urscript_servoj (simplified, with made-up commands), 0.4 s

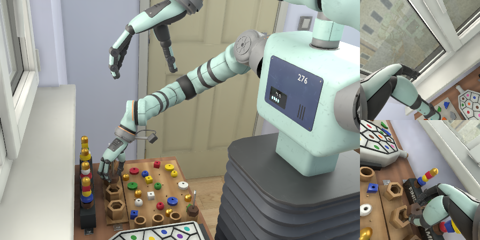R joints 25 47 -33 105 58 -69 39, 479 -221 95, 0 0 -100, 92 40 0, 24, tips 13 20 104, 19 57 105, 6 57 105. L joints 124 57 -83 100 122 -98 100, 482 83 530, 0 0 -100, -100 0 0, 81, tips 13 10 103, 18 -89 104, 3 -90 105. Torso joints 312. Base. Camera 637 590 705, -36 -82 -45, -93 37 8
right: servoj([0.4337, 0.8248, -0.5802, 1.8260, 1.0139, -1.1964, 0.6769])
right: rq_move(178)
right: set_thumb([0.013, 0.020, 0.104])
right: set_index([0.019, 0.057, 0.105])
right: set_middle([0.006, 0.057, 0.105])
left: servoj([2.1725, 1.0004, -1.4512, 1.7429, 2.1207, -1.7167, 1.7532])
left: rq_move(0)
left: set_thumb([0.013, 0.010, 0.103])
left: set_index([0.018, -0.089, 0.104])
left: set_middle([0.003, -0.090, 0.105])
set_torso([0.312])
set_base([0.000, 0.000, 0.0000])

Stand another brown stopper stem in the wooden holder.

right: servoj([0.4193, 0.7934, -0.6034, 1.7658, 0.9724, -1.1369, 0.6261])
right: rq_move(225)
right: set_thumb([0.014, 0.034, 0.101])
right: set_index([0.019, 0.050, 0.103])
right: set_middle([0.005, 0.051, 0.103])
